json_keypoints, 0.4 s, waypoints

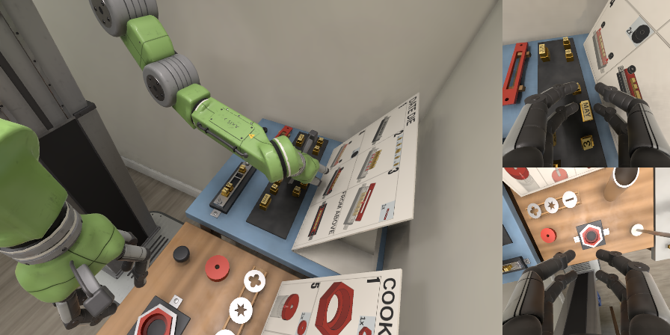R 425 -211 192, 4 3 -100, -24 -97 -4, 30, tips 18 -23 147, 18 22 146, -18 22 146, -18 -23 147. L 595 272 68, 19 71 -68, 96 -26 0, 24, tips 18 20 146, 18 -20 146, -18 -20 146, -18 20 146. Base. Camera 645 -232 566, -29 63 -72, 90 44 2
{"right": {"points": [420.0, -214.2, 311.7, 431.2, -186.6, 192.9, 419.4, -234.8, 190.9], "thumb": [18.4, -23.2, 147.1], "index": [18.4, 22.4, 146.5], "middle": [-18.4, 22.4, 146.5], "ring": [-18.4, -22.9, 146.7]}, "left": {"points": [572.3, 187.3, 150.0, 616.5, 266.5, 68.4, 573.7, 278.1, 68.5], "thumb": [18.4, 20.1, 146.3], "index": [18.4, -20.4, 146.4], "middle": [-18.4, -20.1, 146.4], "ring": [-18.4, 20.0, 146.5]}, "base": [0.0, 0.0, 0.000]}

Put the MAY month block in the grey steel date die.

{"right": {"points": [419.8, -213.9, 311.8, 431.2, -186.4, 192.8, 419.4, -234.9, 191.0], "index": [18.4, 23.7, 146.1], "middle": [-18.4, 23.7, 146.1], "ring": [-18.4, -23.3, 146.1]}, "left": {"points": [573.2, 188.2, 132.0, 616.6, 267.0, 49.6, 573.9, 278.1, 49.5], "ring": [-18.4, 20.5, 146.7]}, "base": [-0.4, 0.1, 0.000]}
